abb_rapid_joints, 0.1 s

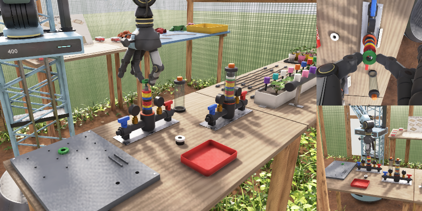R joints 4 46 51 107 -46 51 -128, 589 356 187, 0 0 -100, -94 -33 0, 27, tips 0 -26 176, 30 108 170, 0 24 178, -30 107 171. Torso joints 521. Camera 1447 -19 459, -83 41 -37, 45 89 -2
MoveAbsJ [3.6,45.8,51.5,107.0,-46.2,51.1,-128.4], vmax, fine, tool0;
g_MoveTo 26.8;
Set_thumb [0.0,-26.0,175.5];
Set_index [30.3,107.6,170.3];
Set_middle [0.0,24.1,177.9];
Set_ring [-30.3,106.7,170.5];
Set_torso [521.0];

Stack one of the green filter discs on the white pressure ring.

MoveAbsJ [3.0,45.7,51.5,102.9,-43.8,54.1,-127.5], vmax, fine, tool0;
g_MoveTo 12.2;
Set_thumb [0.0,-19.7,172.9];
Set_index [30.3,104.2,172.3];
Set_middle [0.0,12.1,173.9];
Set_ring [-30.3,99.7,174.5];
